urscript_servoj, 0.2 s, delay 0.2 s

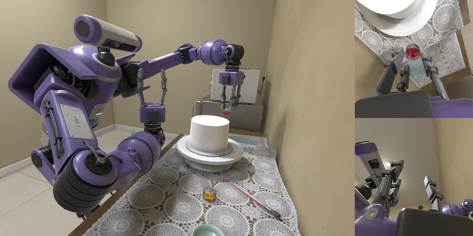R joints 86 50 -82 129 54 95 20, 369 -31 364, 0 0 100, 87 50 0, 62. L joints 148 89 -105 98 -70 87 105, 606 298 217, 1 0 -100, -93 36 -1, 40. Torso joints 287. Camera 684 -588 391, -35 90 -27, 93 37 3
servoj([1.5052, 0.8785, -1.4266, 2.2452, 0.9493, 1.6639, 0.3411]) # right
rq_move(131) # right
servoj([2.5757, 1.5467, -1.8381, 1.7060, -1.2292, 1.5225, 1.8308]) # left
rq_move(176) # left
set_torso([0.287])

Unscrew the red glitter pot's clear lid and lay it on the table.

servoj([1.5053, 0.8790, -1.4262, 2.2466, 0.9499, 1.6634, 0.3404]) # right
servoj([2.6108, 1.5453, -1.7287, 1.7444, -1.1931, 1.6446, 1.1661]) # left
rq_move(195) # left
